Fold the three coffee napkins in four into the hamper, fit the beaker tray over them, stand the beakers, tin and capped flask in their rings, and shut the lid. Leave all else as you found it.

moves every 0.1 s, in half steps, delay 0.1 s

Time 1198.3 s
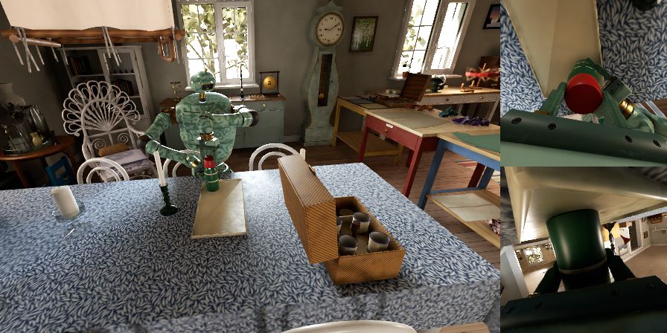C526 R446652524567523429572501569069e343615576 L443630528500600500408500539059e499583574

L504504502502562496500
L504502502500562496500
L506502502500562496500
L506502502500542496500
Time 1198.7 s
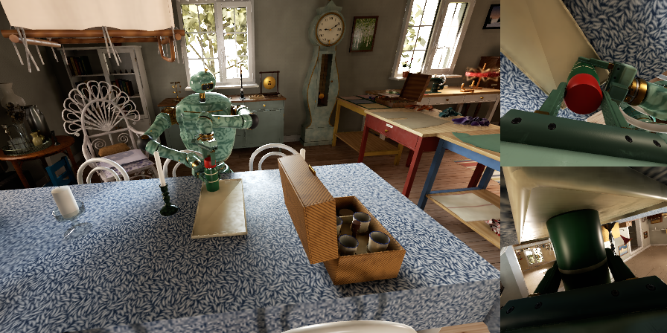C526 R447652524567523430572501569069e343615576 L443630528500600500435499576059e498587573

hold
L506502502500504496500
hold
hold
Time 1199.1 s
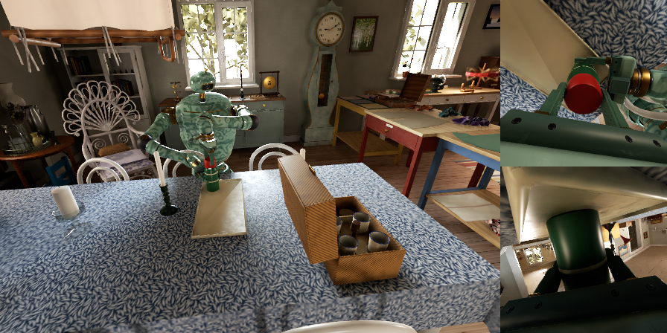C526 R447652524567523429572501569069e343615576 L443630528500600501446499584059e498589573

hold
L504502500500512496500
L502502500500528496500
L500502502500536496500
L500502502498538498500
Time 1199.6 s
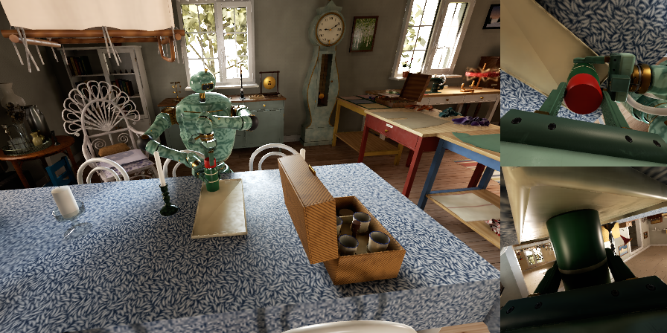C526 R447652524567523430572500569069e343615576 L443630528500600501454499589059e498589573

L500502502498538498500
L500502500498538498500
L498502500498538498500
L500500500498538498500
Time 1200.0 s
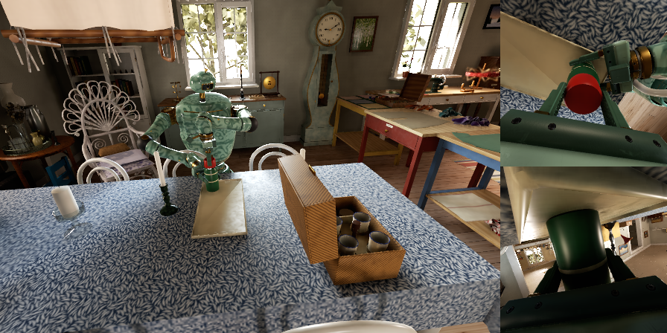C526 R446652523567523429573500569069e343615576 L443630528500600501485499599059e497592573

L500500502498538498500
L502500502498538500500
L502502502498538500500
L502502502498538498500
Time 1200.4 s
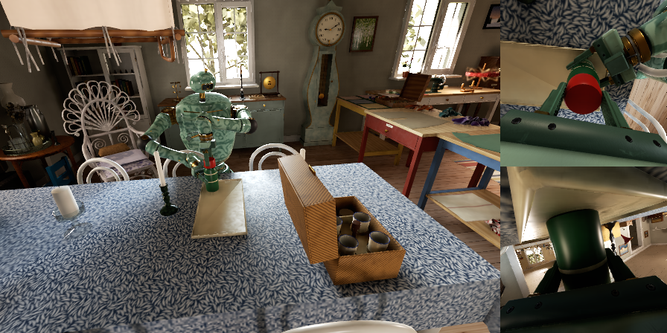C526 R446652523567523429573500569069e343615576 L442630528500600501509499600059e496593573

L500500502498538498500
L502500502498538498500
L502502502498538498500
L502500502498538498500
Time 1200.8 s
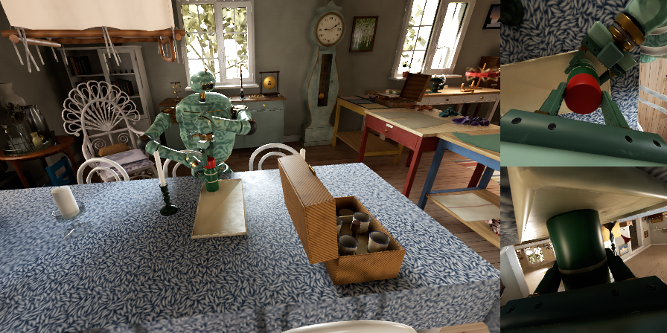C526 R446652523567523429573501569069e343615576 L442630528500600501537499593059e496596572

L502500500498538498500
L502500500498538500500
L502502502496538500500
L502500502496538500500
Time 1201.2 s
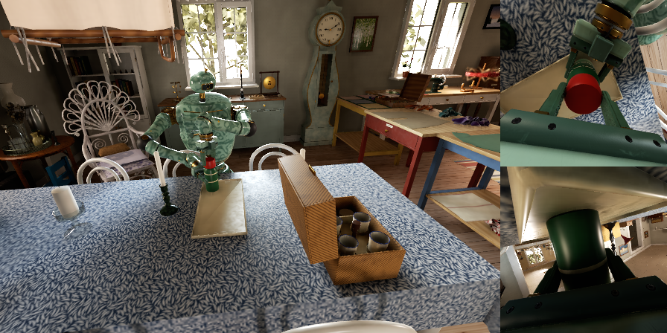C526 R446652523567523429573500569069e343615576 L443630529500600501562499579059e495598572

L502500500498538500500
L502502500498538500500
L502500500496538500500
L502500500496538500500
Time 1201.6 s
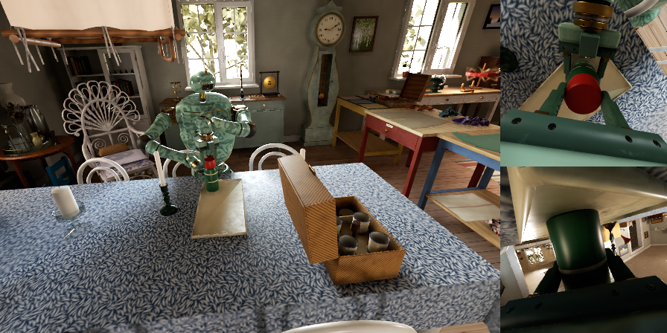C526 R446652523567523429573501569069e343615576 L443630529500600501581500558059e495600572

L502500500498538500500
L502502500498538500500
L502502502496538500500
L502500502496536500500
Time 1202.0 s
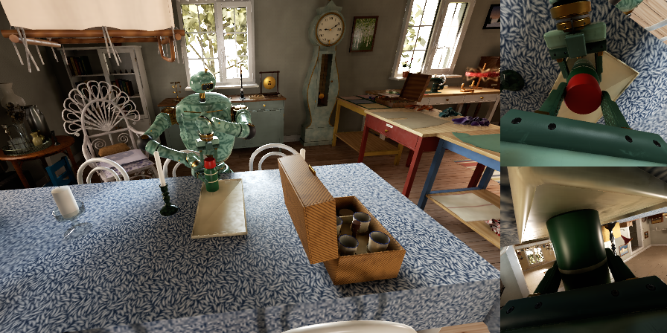C526 R446652523567523429573501569069e343615576 L443630529500600500596500529059e494602572

L500500500498526500500
L500500500
hold
hold
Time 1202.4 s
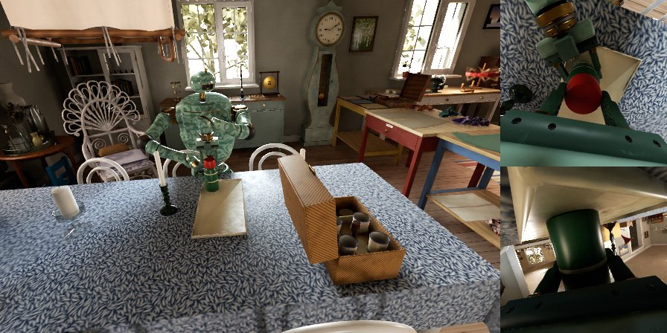C526 R446652523567523429573501569069e343615576 L443630529500600500599500514059e493603572

L502500500498504500500
L500500500498520500500
L500500502498532500500
L500500502498538500500
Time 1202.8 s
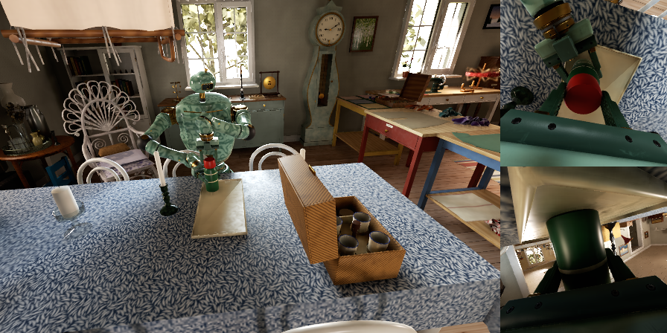C526 R446652523567523429573501569069e343615576 L443630529500600500600500504059e493603573

L500500502498538500500
L500500502498538500500
L500502502498538502500
L500502502498538502500
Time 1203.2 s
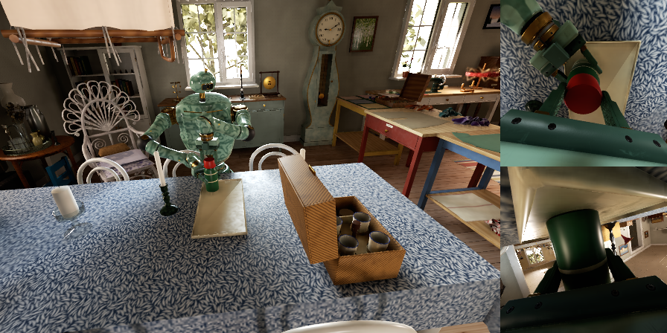C526 R446652523567523429573501569069e343615576 L443630529500600500597500476059e492605573

L500500502498538500500
L500500500498538500500
L500500500500538500500
L500500502500538502500
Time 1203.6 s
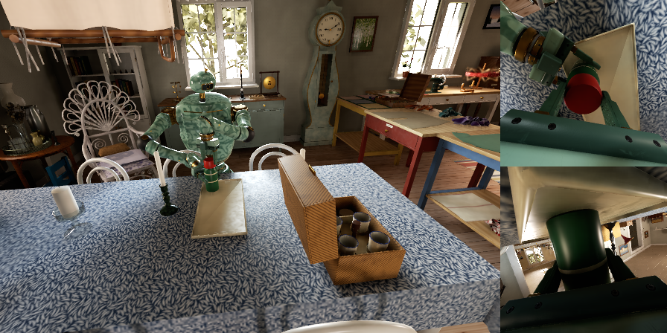C526 R446652523567523429573501569069e343615576 L443630529500600500588500453059e492606573

L500500502498538502500
L500500502498538500500
L500500502500532500500
L500500502500518500500
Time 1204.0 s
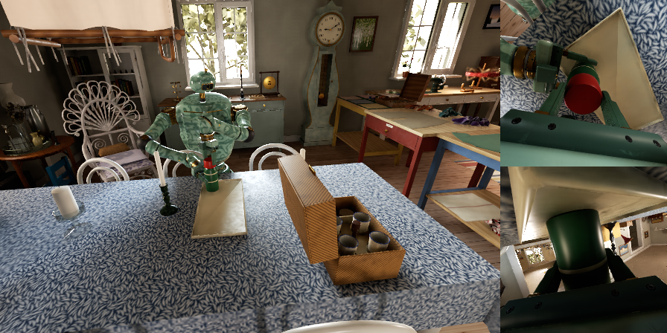C526 R446652523567523429573501569069e343615576 L443630529500600500571500430059e492606573

hold
hold
hold
L500500502500512502500
